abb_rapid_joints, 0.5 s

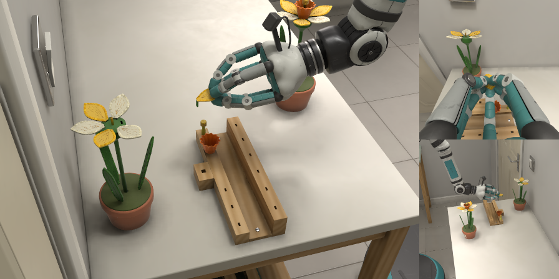R joints 11 55 110 -7 -57 144, 746 -109 184, 95 -8 -31, -30 -59 -75, 4, tips 0 -12 146, 11 -4 145, 8 11 146, -1 5 145, -9 -2 149. Torso joints 807. Base. Camera 945 543 704, -20 -71 -68, -96 27 0
MoveAbsJ [11.3,55.2,109.7,-7.4,-56.9,144.1], vmax, fine, tool0;
g_MoveTo 4.4;
Set_thumb [0.0,-11.7,145.6];
Set_index [10.9,-3.8,144.8];
Set_middle [8.0,11.3,145.9];
Set_ring [-1.2,4.9,144.6];
Set_little [-9.0,-1.9,148.8];
Set_torso [806.6];
Set_base [0.0,0.0,0.0];

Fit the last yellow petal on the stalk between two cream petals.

MoveAbsJ [6.6,54.0,98.1,-8.6,-45.4,146.5], vmax, fine, tool0;
g_MoveTo 0.0;
Set_thumb [0.0,-2.3,140.6];
Set_index [-0.9,0.2,137.2];
Set_middle [-0.5,-0.6,137.0];
Set_ring [3.8,-6.1,136.8];
Set_little [11.3,3.9,135.1];
Set_base [0.1,-0.1,0.0];
